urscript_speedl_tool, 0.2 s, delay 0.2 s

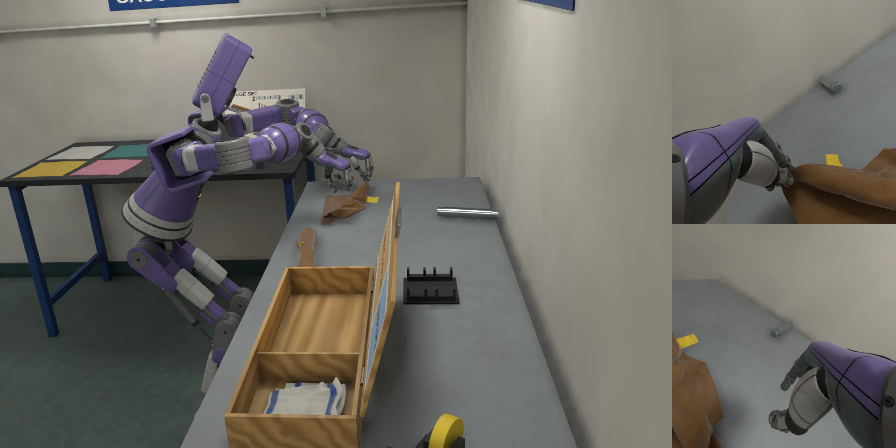R -22 635 1927, 9 99 5, 99 -9 -10, 18, tips 15 24 124, 15 70 125, 7 44 74, -10 40 66. L 69 691 2212, 25 97 -2, -96 26 10, 0, tips 15 -42 126, 22 -53 126, 4 -49 126, -12 -47 122. Base. Camera 1628, -2 37 93, 100 6 0

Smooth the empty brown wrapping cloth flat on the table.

speedl(in_tool([0.000, 0.000, 0.000, 0.00, 0.00, 0.00]), a=5) # right
rq_move(207) # right
set_thumb([0.000, 0.000, 0.000]) # right
set_index([0.000, 0.000, 0.000]) # right
set_middle([0.000, 0.000, 0.000]) # right
set_ring([0.000, 0.000, 0.000]) # right
speedl(in_tool([-0.010, -0.029, 0.079, 0.00, 0.00, 0.00]), a=5) # left
rq_move(254) # left
set_thumb([0.000, 0.000, 0.000]) # left
set_index([0.000, 0.000, 0.000]) # left
set_middle([0.000, 0.000, 0.000]) # left
set_ring([0.000, 0.000, 0.000]) # left
set_base([0.000, 0.000, 0.00])
